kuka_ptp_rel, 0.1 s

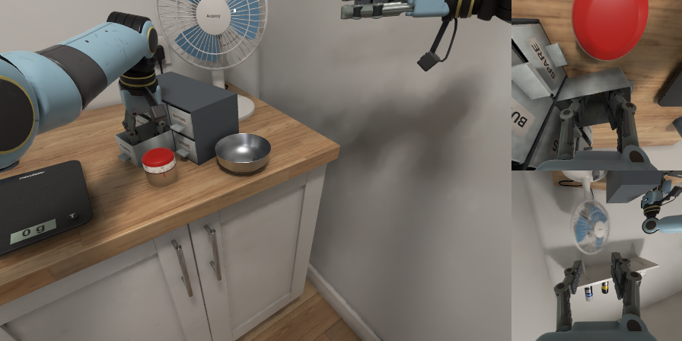R joints 55 0 50 77 -69 -72, 730 -37 1178, 41 91 -12, -91 41 0, 50. L joints 51 8 44 -3 -88 39, 639 364 904, 8 16 -98, -72 70 5, 26. Torso joints 529. Camera 158 17 1223, 79 16 -59, 20 -98 0

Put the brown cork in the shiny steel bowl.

R: PTP_REL {A1 0.03, A2 0.01, A3 -0.07, A4 0.03, A5 0.00, A6 -0.04}
L: PTP_REL {A1 0.08, A2 -0.01, A3 -0.20, A4 -0.02, A5 0.12, A6 0.01}
